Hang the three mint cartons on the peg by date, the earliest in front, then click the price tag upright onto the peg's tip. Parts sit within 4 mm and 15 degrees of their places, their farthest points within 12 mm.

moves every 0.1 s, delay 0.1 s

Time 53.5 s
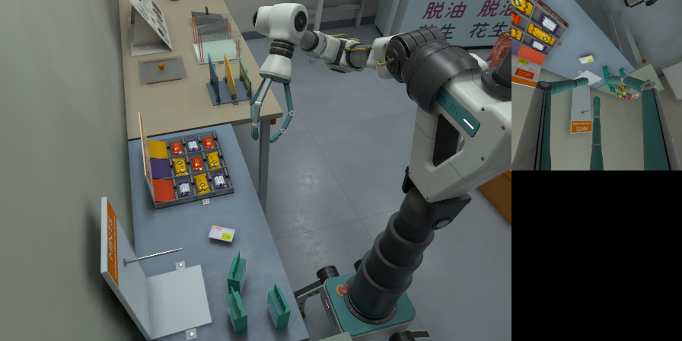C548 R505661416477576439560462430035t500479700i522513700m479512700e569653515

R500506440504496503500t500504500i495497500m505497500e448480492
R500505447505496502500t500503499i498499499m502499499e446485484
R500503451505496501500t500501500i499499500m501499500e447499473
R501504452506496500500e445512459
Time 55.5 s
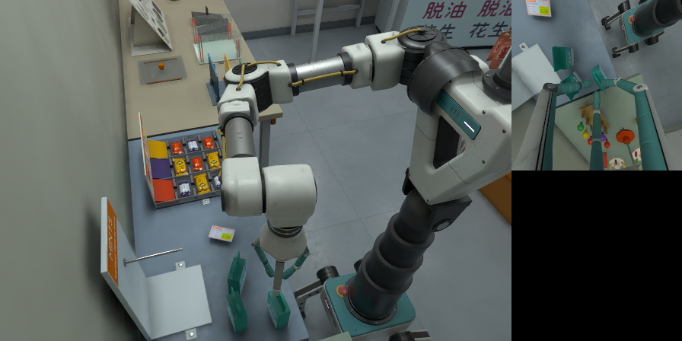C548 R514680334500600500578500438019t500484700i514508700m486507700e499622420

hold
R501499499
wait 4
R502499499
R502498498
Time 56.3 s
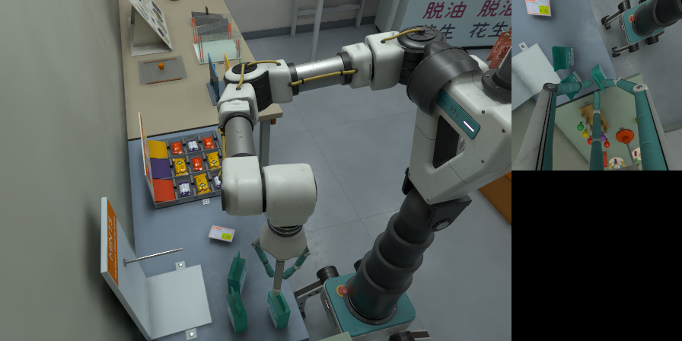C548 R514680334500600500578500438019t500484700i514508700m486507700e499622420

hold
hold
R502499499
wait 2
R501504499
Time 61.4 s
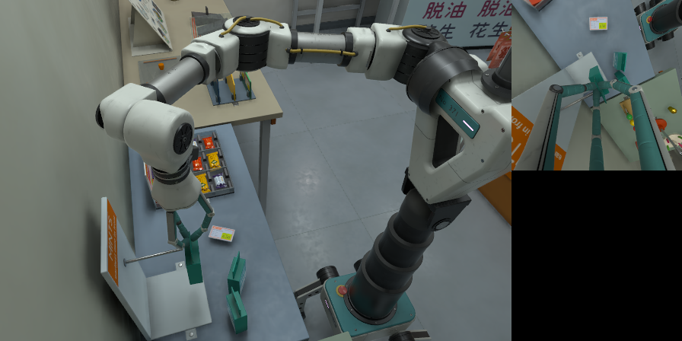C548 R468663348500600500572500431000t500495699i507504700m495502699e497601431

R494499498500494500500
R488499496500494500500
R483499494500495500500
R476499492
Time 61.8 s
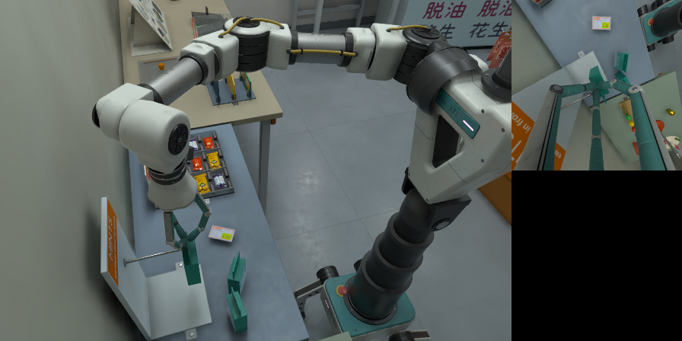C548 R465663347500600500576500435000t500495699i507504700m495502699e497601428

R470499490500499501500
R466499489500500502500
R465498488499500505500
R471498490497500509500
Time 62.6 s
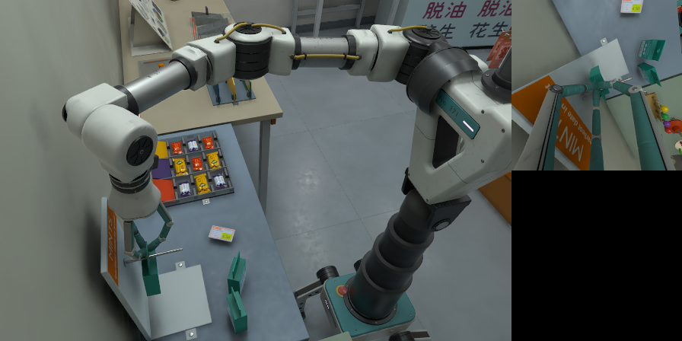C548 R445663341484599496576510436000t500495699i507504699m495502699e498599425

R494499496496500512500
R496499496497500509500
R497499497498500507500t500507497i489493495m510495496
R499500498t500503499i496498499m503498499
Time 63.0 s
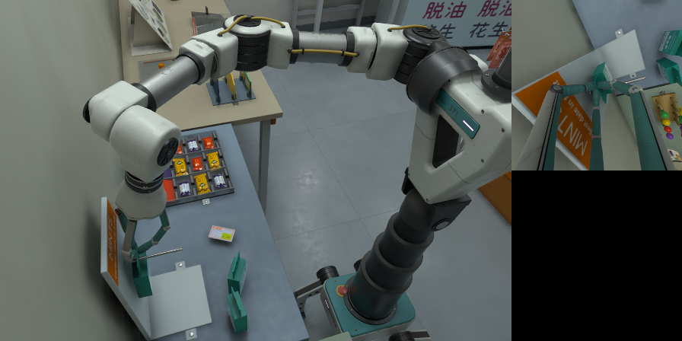C548 R442663340470595492574517435000t500494699i506504699m495502699e497599429

R501501499t500499500i501500500m500501500
Rt500499500i501501500m499501500
Rt500498500i501501500m498501500
Rt500498500i501501500m498501500
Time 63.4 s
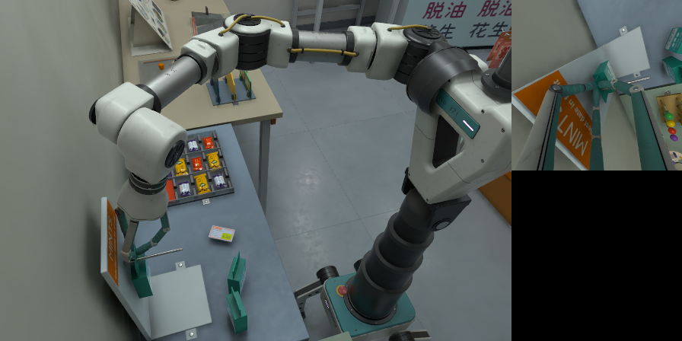C548 R441664340468594491574519435004t500493699i509505700m493503699e497599429

Rt500495500i503502500m496503500
hold
Ri501501500
Rm499501500
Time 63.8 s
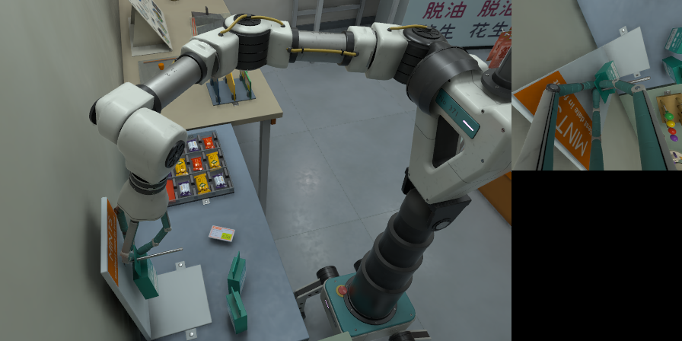C548 R441664340468594491574519435012t500488699i512507700m489505699e497599429

Ri500499500m500501500
hold
hold
hold
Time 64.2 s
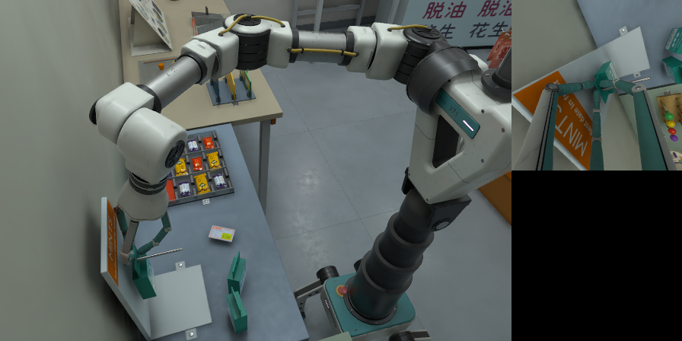C548 R441664340468594491574519435013t500487699i512506700m489506699e497599429

hold
hold
hold
R501493499
R501488499t500497500i502501500m498502500
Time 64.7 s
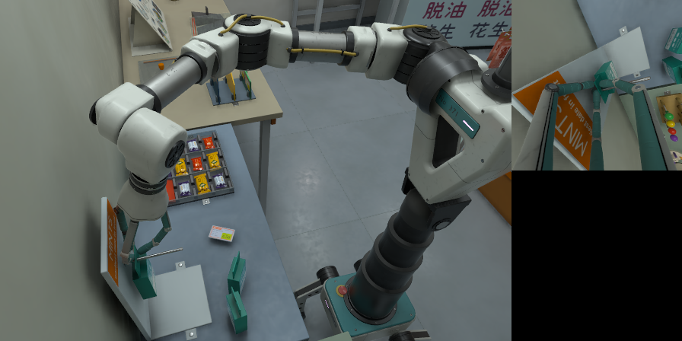C548 R441664340468594491574519435013t500487699i512506700m489506699e497599429

R503481500500501500500
R507478501500502498500m498501500
R517480503501505494500
R528486506502508488500
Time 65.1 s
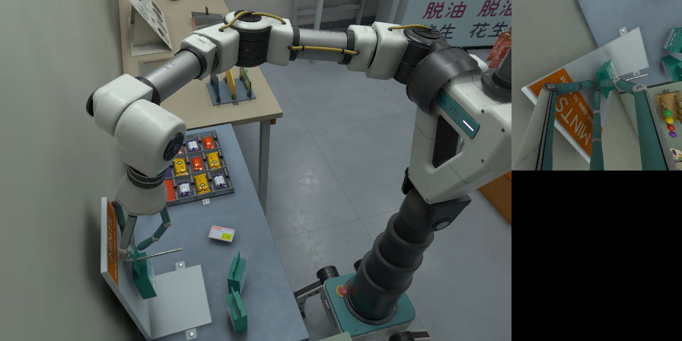C548 R442658340469595491573518434018t500485700i513507700m487508700e498596429

R542494510503513483500
R552500513503517480500
R558509515503519482500
R560517515502519485500
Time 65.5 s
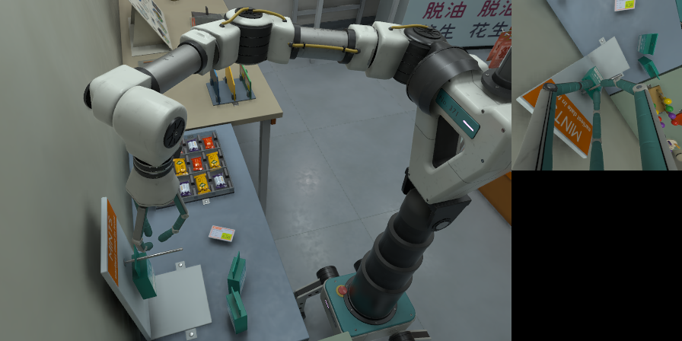C548 R457657344486599497564507424018t500485700i513507700m487508700e498596430

R561524515501519489500
R561528515501518492500
R559532514500518495500
R554536513500517497500
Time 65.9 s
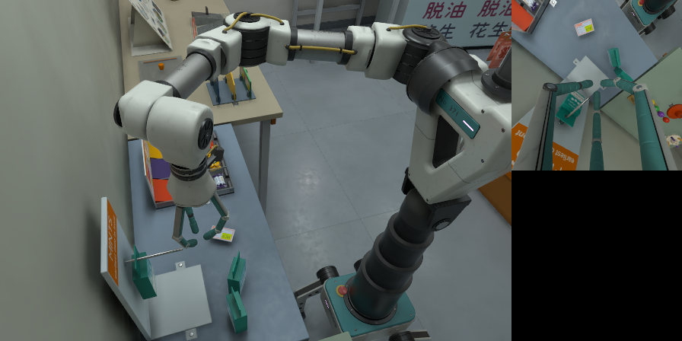C548 R478665350498600500546501411018t500485700i513507700m487508700e497603437

R540541509500515499500
R525542506500511499500
R512536502500507499500
R505526500500504499500
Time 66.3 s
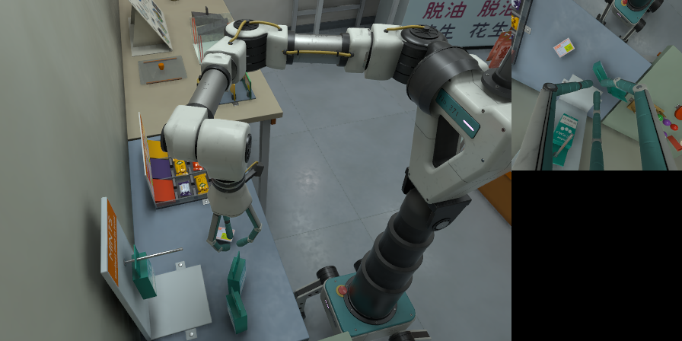C548 R491679353499600500531500405018t500485700i513507700m487508700e497610442

R502514499
R502505499500501500500
R501501499
hold
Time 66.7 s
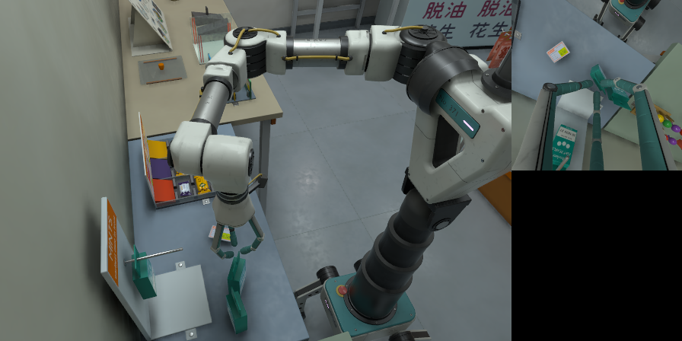C548 R491684353500600500529500404018t500485700i513507700m487508700e497612442

hold
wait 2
R501503500
R501508500501500500500
R501515500
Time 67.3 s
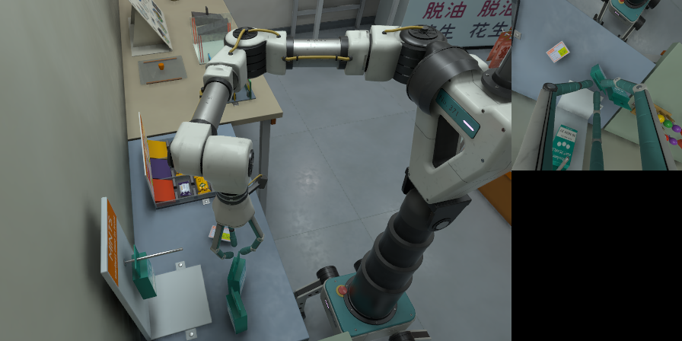C548 R491685353500600500529500404018t500485700i513507700m487508700e497613442

R501518499t500503500i497499500m502499500
R502518499t500505500i495498500m504497500
R502515499t500505500i495498500
Rt500505500i495497500m504497500
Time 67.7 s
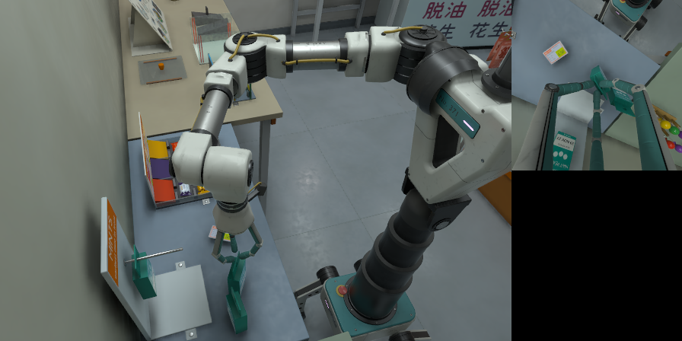C548 R491691353500600501529500404009t500489700i509506700m490505700e498616441

R501503499t500505500i495497500m505498500
Rt500505500i495497500m505498500
Rt500506500i500500499m505498500
Rt500503499i495497498m504498499
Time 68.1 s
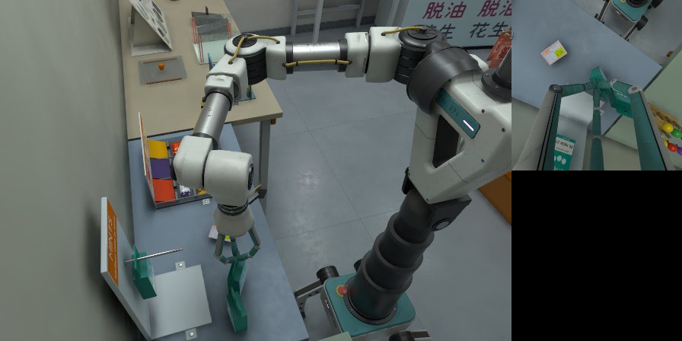C548 R491692353500600500529500404003t500493700i508505701m494503700e498616441

Rt500506497i489493495m508496496
Rt500509495i483490493m513493493
Rt500510495m514493493
Rt500510496i484491493m513494494
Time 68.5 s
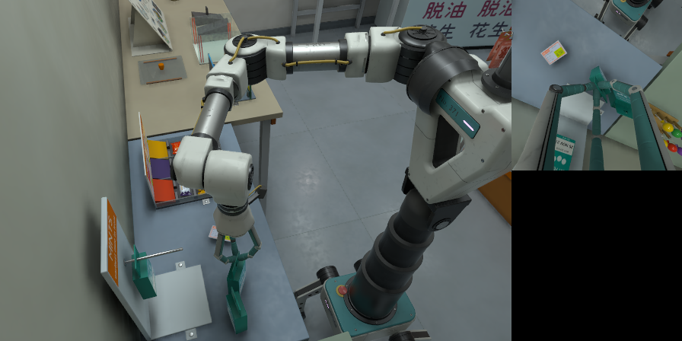C548 R491693353500600500529500404000t500494699i507504700m495502699e498616441

hold
hold
R501495499
R501489499
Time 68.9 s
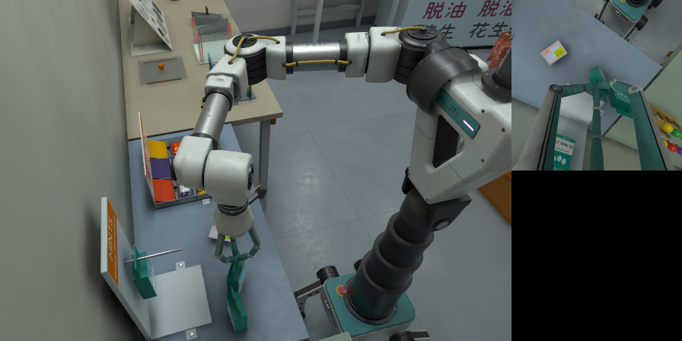C548 R491692353500600500529500404000t500495699i507504700m495502699e498616441

R499478499500499500500
R496468498500496500500
R484459496500489500500
R473455493500480500500m513495495
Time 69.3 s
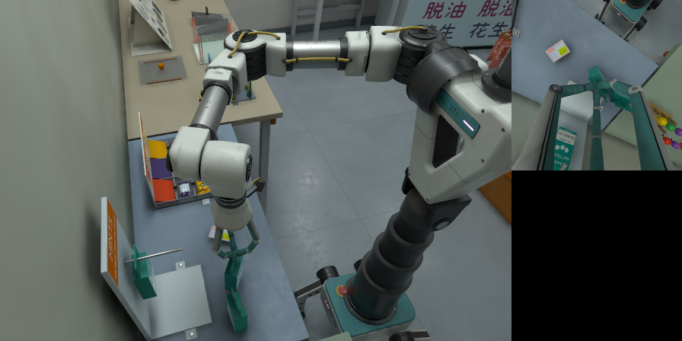C548 R489683353500600500533500406000t500495699i507504700m495502699e497612441

R462454490500473501500
R458457488500470500500
R460463490500473501500
R466469490500478500500
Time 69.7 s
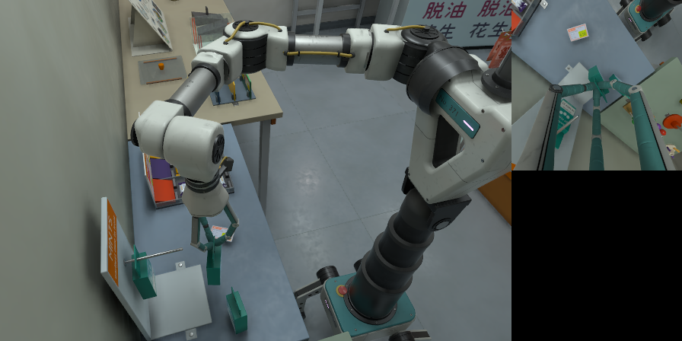C548 R475669350501600500561500421000t500495699i507504700m495502699e497604435

R475478493500485501500
R483486495500491501500t500509497m514496494
R492493497
hold
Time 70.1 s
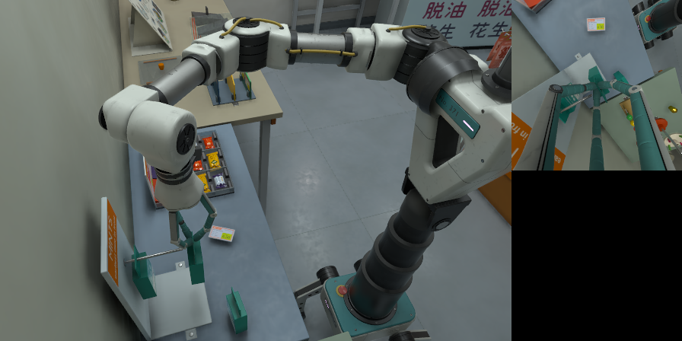C548 R468664348500600500571500430000t500495699i507504700m495503699e497601431

R500498499
hold
hold
hold
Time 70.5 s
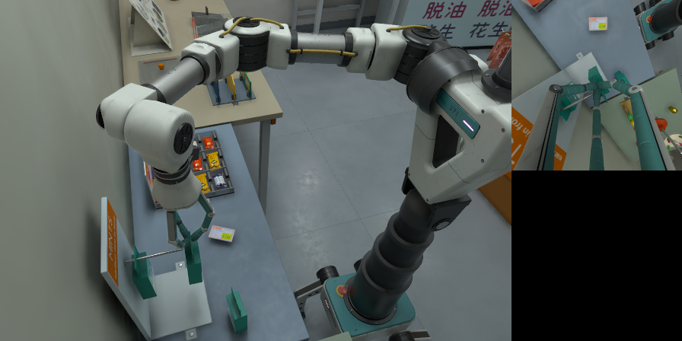C548 R468663348500600500571500430000t500495699i507504700m495503699e497601431

hold
R497498498500499500500
R493498497500498500500
R487498495i484491493m514497495
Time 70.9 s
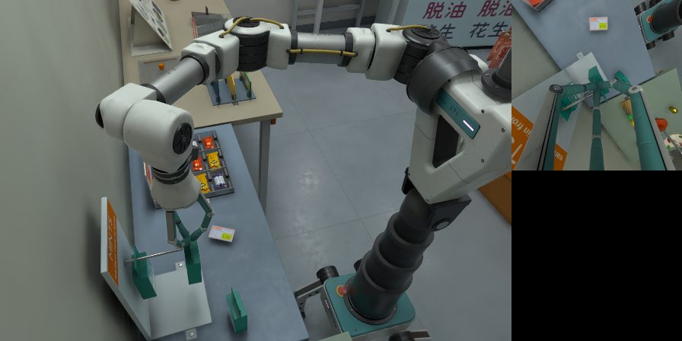C548 R466663348500600500572500431000t500495699i507504700m495503699e497601430

R483499494500498500500
R477499492
R473499491
R470498490500500501500
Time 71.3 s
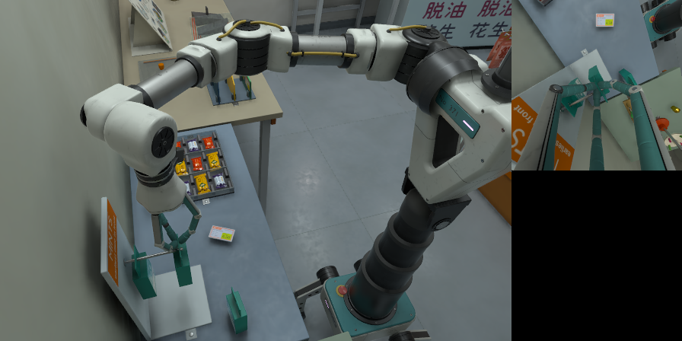C548 R459663345501600500573500432000t500495699i507505700m495503699e497601425

R471498490
R477498492
R484499494t500506498i488493495m511498496
R492500496t500502500i496498499m504499499
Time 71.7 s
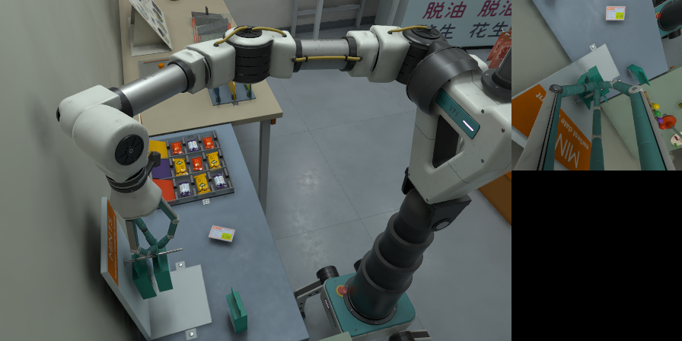C548 R450663343500600500573500432000t500495699i507505700m495503699e498600417

R497501498t500499500i501500500m499500500
Rt500499500i501501500m499501500
Rt500498499i501501499m498501499
Rt500498500i501501500m498502500
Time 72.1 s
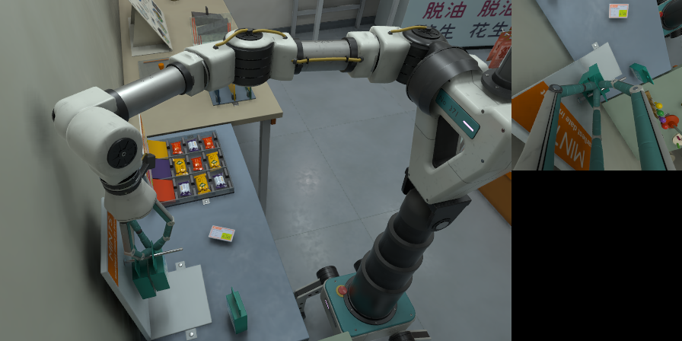C548 R449664342500600500573500432004t500493699i509506700m494504699e499600416

Rt500494500i504502499m495503500
Rt500493501i505502500m494504501
Ri503501499
Ri501500500
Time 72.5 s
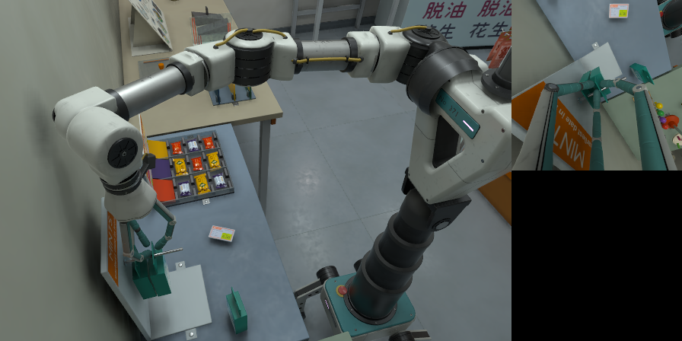C548 R449664342500600500573500432015t500486699i513508700m490506699e499600416

Rt500499500m496502500
hold
Rm496502501
Rm496502501
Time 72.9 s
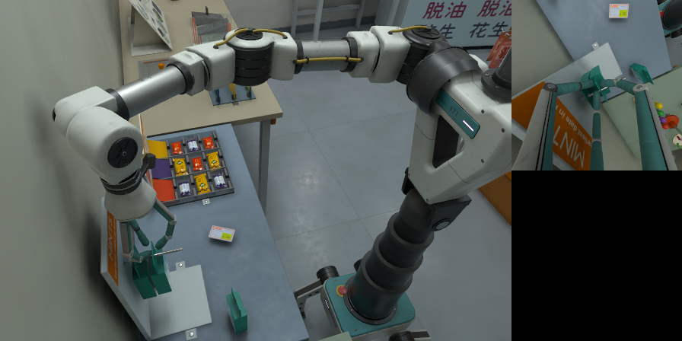C548 R449664342500600500573500432017t500485699i513508700m488507699e499600416

hold
Rm497502501
R501499499
R501495500m498501501
R502489500
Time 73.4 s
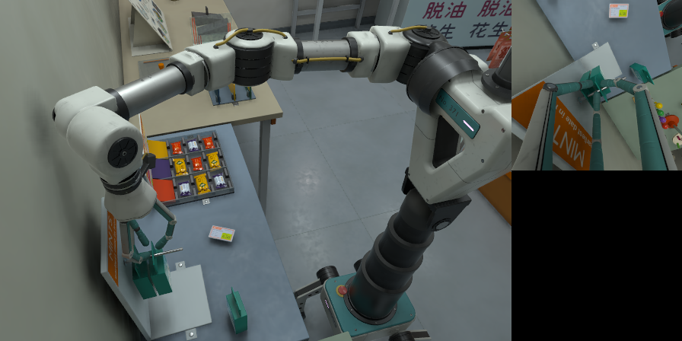C548 R449663342500600500573500432019t500485699i513508700m486508699e499600416

R503482499m500500501
R506479500m502499500
R516481500
R528487501500499500500
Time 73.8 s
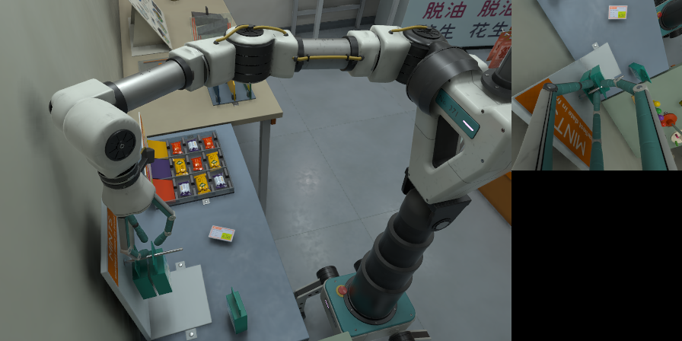C548 R450658342500600500573500432019t500485699i513508700m485508700e499597417

R542494500500498500500
R553501498500497499500
R557511491500497499500
R557520484501497499500
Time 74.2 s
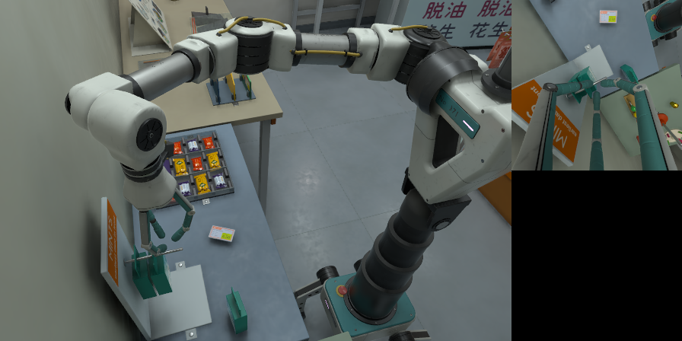C548 R463657342499600500575500434018t500485699i513508700m486508700e498598424

R554527478501497499500
R552531475500497499500
R547535476500497499500
R541538480
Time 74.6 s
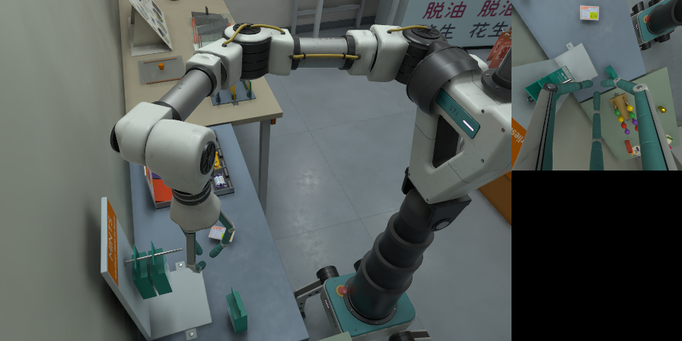C548 R481666335500600500577500436018t500485699i513508700m486508700e498603421

R528541486500498500500
R516540492
R507532497
R503522499
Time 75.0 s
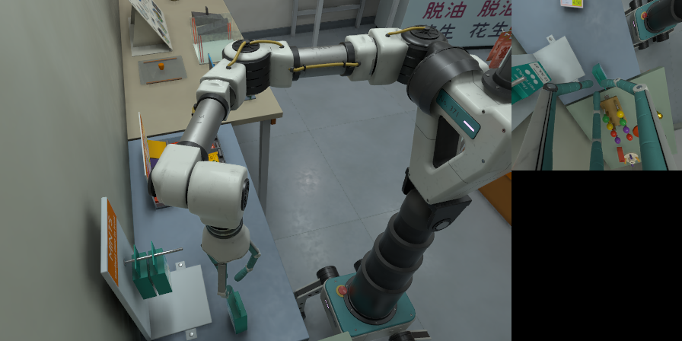C548 R490680331500600501578500438018t500485699i513508700m486508700e498610419

R502511499
hold
hold
hold
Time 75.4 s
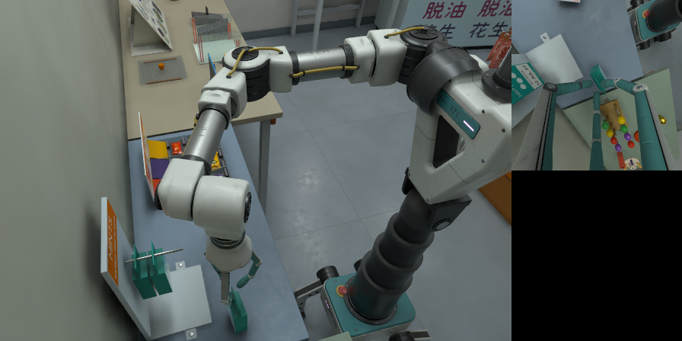C548 R490684331500600500578500438018t500485699i513508700m486508700e498612419

R501499500
hold
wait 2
R501503499500499500500
R501508499
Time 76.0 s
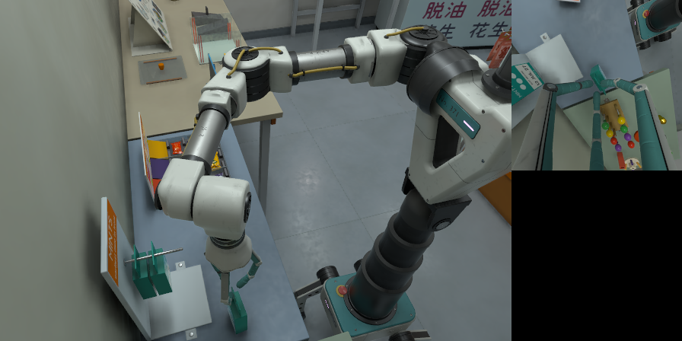C548 R490684331500600500579500438018t500485699i513508700m486508700e498612419

R501515499
R501518500t500503500i498498500m503498500
R501518500t500505500i496497500m505497500
R501514500t500505500i495497500m505497500
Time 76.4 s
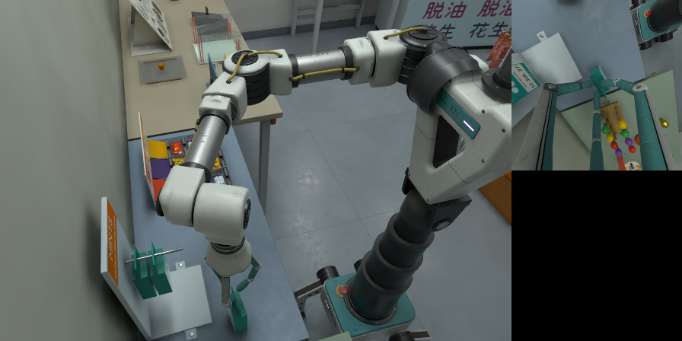C548 R490690331500600500579500439013t500488699i511506700m489506700e498615419

R501509499t500505500i495498500m505497500
Rt500505500i495498500m505497500
Rt500505500i499500500m505497500
Rt500501500i497498499m503499499
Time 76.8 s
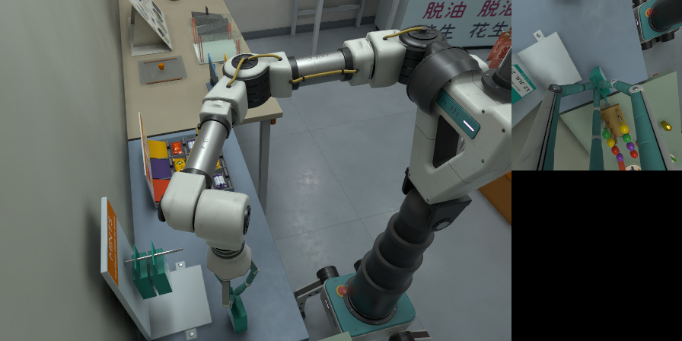C548 R490693331500600500579500439003t500493700i508505700m494503700e498616419

Rt500504497i492495496m507497496
Rt500508496i486492494m511494494
Rt500511496i484491493m513493494
Rt500510497m513494495
Ri486492494
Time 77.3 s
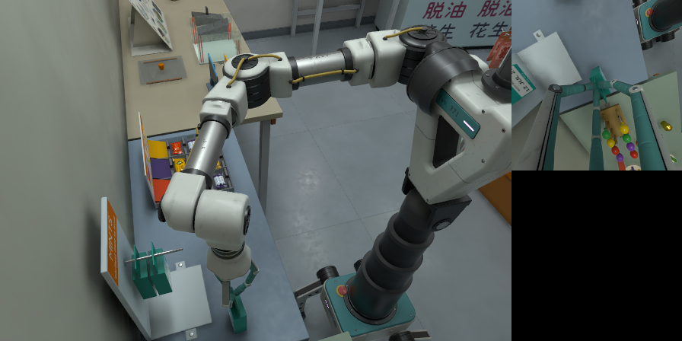C548 R490693331500600500579500439000t500495699i507504699m495502699e498616419

hold
Ri486491494
hold
R501496500
R501491500
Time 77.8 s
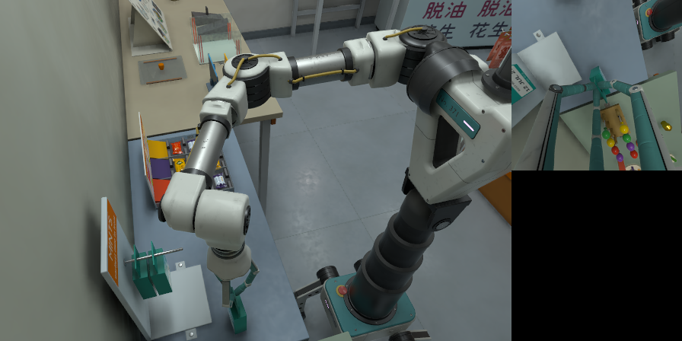C548 R490693331500600500579500439000t500495699i507504699m495502699e498616419

R500482501
R498471503
R490462510500502500500
R479457520500504500500
